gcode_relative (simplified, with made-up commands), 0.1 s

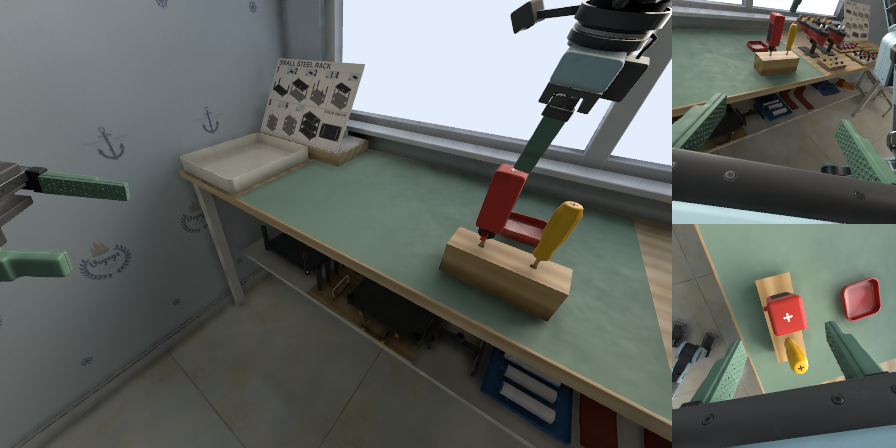R 528 -362 268, 21 -5 -98, 59 -79 16, 80. L 495 168 250, 1 -96 -26, -100 -1 1, 110. Base. Camera 243 -19 395, 79 -18 -59, -22 -98 0

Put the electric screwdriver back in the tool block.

T1 G91 G1 X-5.4 Y1.2 Z4.0 A-0.6 B-2.7 C0.0 S79.8
